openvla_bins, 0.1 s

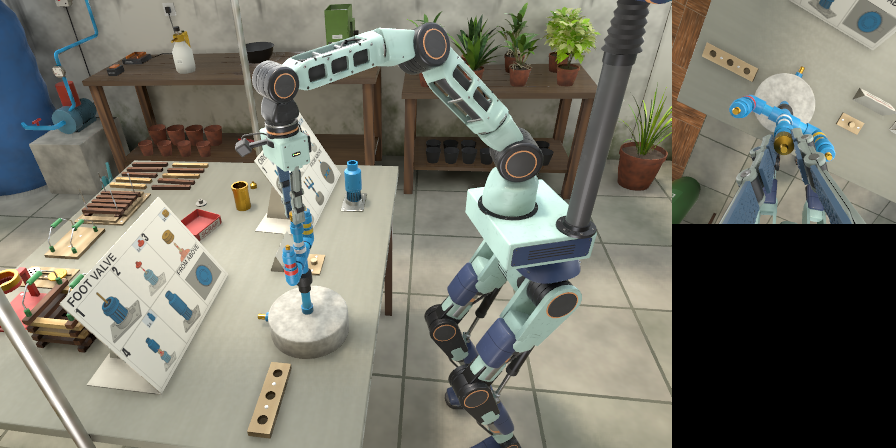R -90 -28 1047, 7 83 56, -53 -44 72, 23. Base. Camera 915, -6 -83 -56

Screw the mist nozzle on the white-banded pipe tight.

128 128 128 130 161 151 1 128 128 128
